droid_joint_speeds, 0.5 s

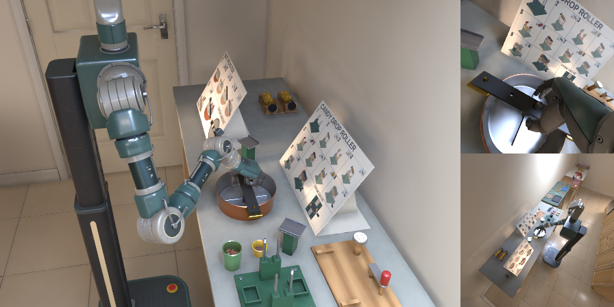R joints 9 28 -46 119 2 -75 57, 420 -23 88, -1 15 -99, 100 0 -1, 55, tips 15 12 124, 23 82 126, 7 82 126, -10 41 66, -21 39 59. Torso joints 846. Base. Camera 143 -1172 1048, 15 80 -58, 98 -19 0

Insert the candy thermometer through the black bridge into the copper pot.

[0.30, 0.19, 0.27, 0.14, 0.49, -0.27, -0.19, 0.17, 0.000, -0.020, 0.000, 0.000, 0.021, 0.000, 0.000, 0.019, 0.000, 0.000, 0.000, 0.000, 0.000, 0.000, 0.000, -0.001, 0.000, 0.000, 0.000]
